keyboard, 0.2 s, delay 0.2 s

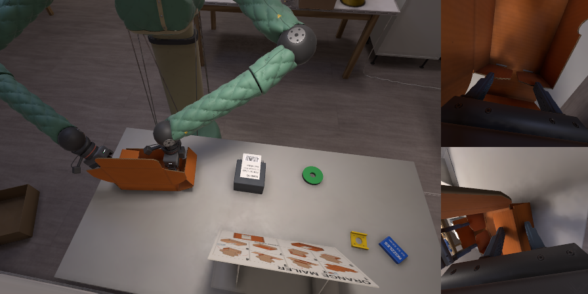R -437 881 494, 57 79 -20, -81 59 3, 43. L -199 873 515, 0 100 0, 4 0 100, 84. Base. Camera 959, -2 82 57, 100 3 0

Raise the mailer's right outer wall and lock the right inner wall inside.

R> d2 f2 w1 k1 e1 j4 x1 L> z2
